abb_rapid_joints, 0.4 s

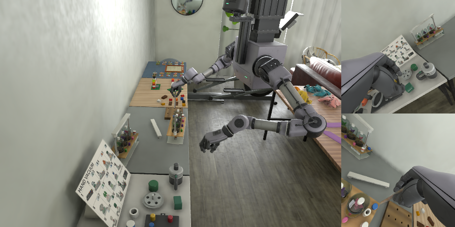R joints -34 58 123 9 -54 63, 380 -462 274, 5 -6 -100, 95 -31 7, 4, tips 15 38 124, 21 58 125, 5 57 125, -12 42 56, -28 40 51. L joints -31 59 134 25 -44 32, 399 350 322, 16 -5 -99, -95 25 -17, 23, tips 15 -28 124, 22 -66 125, 5 -66 125, -11 -40 66, -27 -38 60. Torso joints 689. Base. Camera 821 1359 1092, -19 -87 -46, -98 21 1
T_ROB_R: MoveAbsJ [-33.9,58.5,123.3,8.6,-53.8,62.7], vmax, fine, tool0;
T_ROB_R: g_MoveTo 3.8;
T_ROB_R: Set_thumb [14.7,38.4,123.6];
T_ROB_R: Set_index [21.4,57.8,124.9];
T_ROB_R: Set_middle [5.0,56.6,125.1];
T_ROB_R: Set_ring [-11.7,42.0,56.2];
T_ROB_R: Set_little [-27.6,39.7,51.3];
T_ROB_L: MoveAbsJ [-30.8,59.4,133.5,25.1,-43.5,32.2], vmax, fine, tool0;
T_ROB_L: g_MoveTo 23.5;
T_ROB_L: Set_thumb [15.1,-27.6,124.2];
T_ROB_L: Set_index [22.2,-66.1,125.1];
T_ROB_L: Set_middle [5.0,-66.1,125.4];
T_ROB_L: Set_ring [-11.3,-40.0,65.9];
T_ROB_L: Set_little [-27.0,-37.6,59.7];
Set_torso [688.6];
Set_base [0.0,0.0,0.0];

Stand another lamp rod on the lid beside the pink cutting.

T_ROB_R: MoveAbsJ [-34.2,49.5,122.2,13.8,-50.2,45.4], vmax, fine, tool0;
T_ROB_R: g_MoveTo 0.0;
T_ROB_R: Set_thumb [15.6,47.8,120.5];
T_ROB_R: Set_index [21.4,53.0,123.1];
T_ROB_R: Set_middle [5.0,51.9,123.1];
T_ROB_R: Set_ring [-11.6,42.1,56.1];
T_ROB_R: Set_little [-27.3,39.3,51.6];
T_ROB_L: MoveAbsJ [-30.5,58.7,133.6,25.2,-44.0,31.5], vmax, fine, tool0;
T_ROB_L: g_MoveTo 23.6;
T_ROB_L: Set_thumb [15.1,-27.9,124.2];
T_ROB_L: Set_index [21.8,-65.3,125.1];
T_ROB_L: Set_middle [5.0,-65.9,125.4];
T_ROB_L: Set_ring [-11.3,-40.0,66.0];
T_ROB_L: Set_little [-27.1,-37.5,59.8];
Set_base [0.0,-0.1,0.0];
